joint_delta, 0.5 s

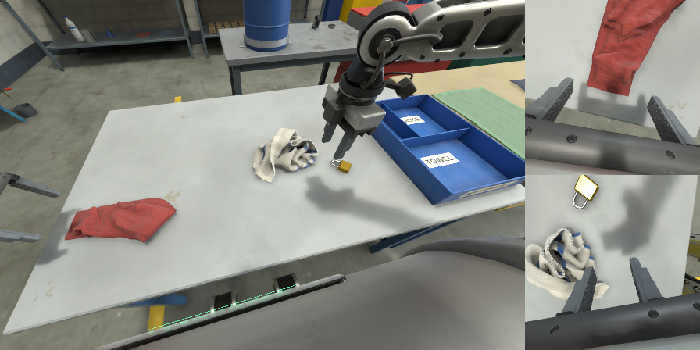R joints 124 62 -124 124 -79 79 -36, 358 -249 163, 0 0 -100, -100 -6 0, 46. L joints 92 83 -105 90 112 -75 -87, 389 428 80, 1 -36 -93, -100 -3 0, 100. Torso joints 410. Base. Head -14 54. Camera 111 -18 453, 57 -14 -81, -24 -97 0

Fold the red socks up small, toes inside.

R498500499500498498501500 L512496480489491502487500 T501 B500500500
